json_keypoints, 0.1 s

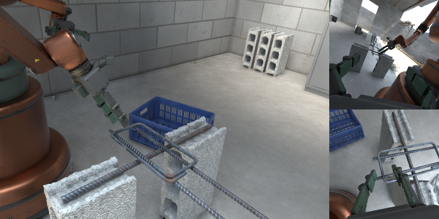R 272 -443 461, 44 -23 -86, 0 -97 26, 53. L 373 60 601, -20 -98 -7, -97 19 18, 138. Camera -130 -1062 888, 62 63 -47, 74 -67 6
{"right": {"points": [218.4, -415.2, 565.0, 271.9, -408.3, 451.8, 271.6, -478.3, 470.6]}, "left": {"points": [396.9, 177.3, 609.0, 296.6, 74.7, 614.7, 449.3, 45.4, 586.5]}}

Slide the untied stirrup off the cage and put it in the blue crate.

{"right": {"points": [224.3, -415.2, 552.9, 277.4, -408.4, 439.5, 277.2, -478.4, 458.5]}, "left": {"points": [396.9, 177.2, 609.2, 296.5, 74.6, 614.8, 449.3, 45.3, 586.8]}}
